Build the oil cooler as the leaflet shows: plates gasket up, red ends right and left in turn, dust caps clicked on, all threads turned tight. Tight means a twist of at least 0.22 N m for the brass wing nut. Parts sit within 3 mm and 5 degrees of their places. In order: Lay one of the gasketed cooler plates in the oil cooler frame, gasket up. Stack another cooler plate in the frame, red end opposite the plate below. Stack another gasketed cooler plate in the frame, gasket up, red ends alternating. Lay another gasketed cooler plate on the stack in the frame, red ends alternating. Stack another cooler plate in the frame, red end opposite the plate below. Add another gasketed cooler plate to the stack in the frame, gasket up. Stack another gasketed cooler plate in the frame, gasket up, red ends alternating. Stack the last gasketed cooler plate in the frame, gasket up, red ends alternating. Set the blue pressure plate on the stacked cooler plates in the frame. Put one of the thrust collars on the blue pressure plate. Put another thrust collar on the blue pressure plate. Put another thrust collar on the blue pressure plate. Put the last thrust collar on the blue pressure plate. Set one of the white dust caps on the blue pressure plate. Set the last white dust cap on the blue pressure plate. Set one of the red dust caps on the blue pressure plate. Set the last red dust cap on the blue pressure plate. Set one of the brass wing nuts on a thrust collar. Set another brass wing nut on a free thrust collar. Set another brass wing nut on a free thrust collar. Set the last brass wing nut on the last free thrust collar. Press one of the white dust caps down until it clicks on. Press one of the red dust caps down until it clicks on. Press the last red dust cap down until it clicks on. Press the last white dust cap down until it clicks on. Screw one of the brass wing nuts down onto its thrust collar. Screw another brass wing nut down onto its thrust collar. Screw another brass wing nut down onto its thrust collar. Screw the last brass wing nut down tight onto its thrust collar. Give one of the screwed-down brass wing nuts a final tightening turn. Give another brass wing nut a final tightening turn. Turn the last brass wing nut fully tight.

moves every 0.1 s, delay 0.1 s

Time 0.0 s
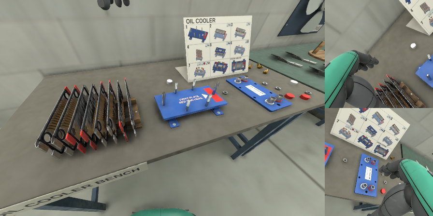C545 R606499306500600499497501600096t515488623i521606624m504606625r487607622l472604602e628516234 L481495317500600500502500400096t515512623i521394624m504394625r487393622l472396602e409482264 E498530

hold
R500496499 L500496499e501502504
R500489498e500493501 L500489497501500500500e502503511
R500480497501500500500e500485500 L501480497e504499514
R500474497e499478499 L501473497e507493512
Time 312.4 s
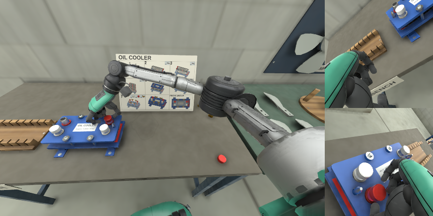C543 R446586326500600500416500446028t516517607i517576607m507544573r490542563l479538557e543540313 L373575258500600500509500400027t516482607i516424608m507457574r490460566l478461560e405578178 E485536

R500497500r499500502
R500494500l500500501
R500488500r500499501
R505483499l500501501e505489502
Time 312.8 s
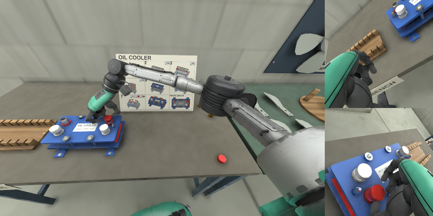C543 R446583326500600500416500446027t516518606i517576607m506544574r490541565l479538559e543539313 L373575258500600500509500400027t516482607i516424608m507457574r490460566l478461560e405578178 E485536

R527481494r500499501e530490505
R551482488e555494504
R565485484e568499499
R568487484e567498493
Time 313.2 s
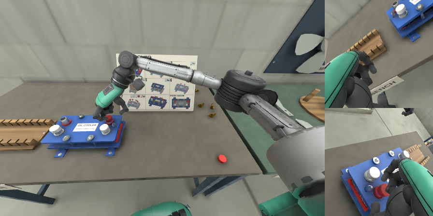C543 R463576321499600501415500447027t516518606i517576607m506544574r490540566l479539559e562536314 L372575258500600500509500400027t516482607i516424608m507457574r490460566l478461560e405578178 E485536

R568494483e566499486
R567496483e564499480
R567498483e562500473
R568501483e560500467
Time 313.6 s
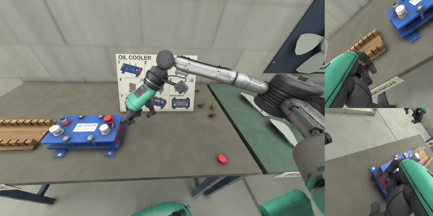C543 R491574314499600501415500447027t516518606i517576607m506544574r490540566l479539559e589536306 L373575258500600500509500400027t516482607i516424608m507457574r490460566l478461560e405578178 E485536

R569501483e557497460
R568504483e555496453
R566511484e548494449
R564519484e542494445
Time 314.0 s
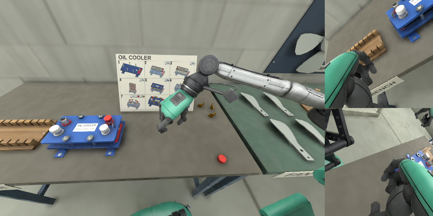C543 R519576307499600500415499447027t516518606i517576607m506544574r490540566l479539559e612534286 L372574259500600500509500400027t516482607i516424608m507457574r490460566l478461560e404578178 E485536

R563525485
R563527485
R562528485
R560527485e515486448
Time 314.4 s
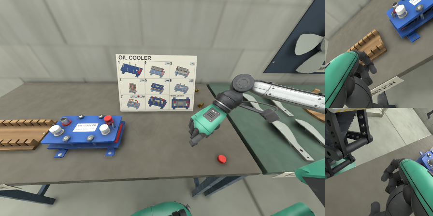C543 R545587301499600500415499447027t516518606i517576607m506544574r490540566l479539559e625529262 L372575259500600500509500400027t516482607i516424608m507457574r490460566l478461560e405578178 E485536

R554525487
R544522489
R530519493
R516517496
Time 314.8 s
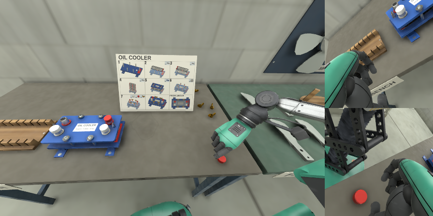C543 R563596296499600500415499447027t516518606i517576607m506544574r490540566l479539559e627525247 L372575259500600500509500400027t516482607i516424608m507457574r490460566l478461560e404578178 E485536

R506510498
R502504500
hold
hold
R497512500500500499500
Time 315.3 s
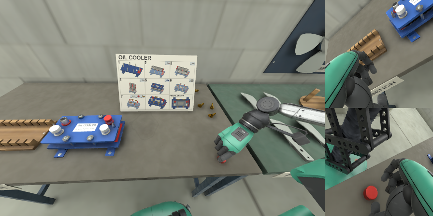C543 R565599295500600500416499446027t516518606i517576607m506544574r490540566l479539559e627524247 L372575258500600500509500400027t516482607i516424608m507457574r490460566l478461560e405578178 E485536

R495524500
R496526500
R499519500t500503500i500498500
R500510500501501500500t501505500i500495500
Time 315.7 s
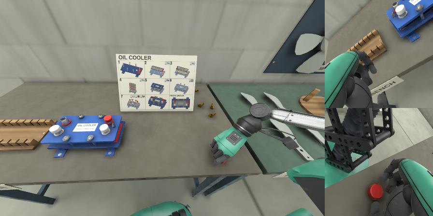C543 R563607295500600499416500446027t516518606i517576607m506544574r490540566l479539559e627526252 L372575258500600500509500400027t516482607i516424608m507457574r490460566l478461560e405578178 E485536

hold
Ri500496501
Rt500502500i500496501
Ri500496501
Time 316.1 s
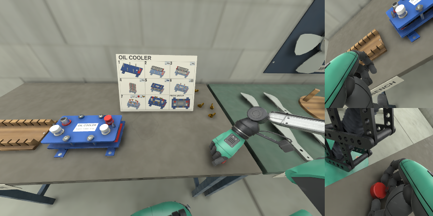C543 R563609296500600500415500447020t517522606i517571607m506544574r490540566l479539559e627526252 L373575259500600500509500400027t516482607i516424608m507457574r490460566l478461560e405578178 E485536

Rt499496500i500496501
Ri500496501
Ri501496501
Ri500496501
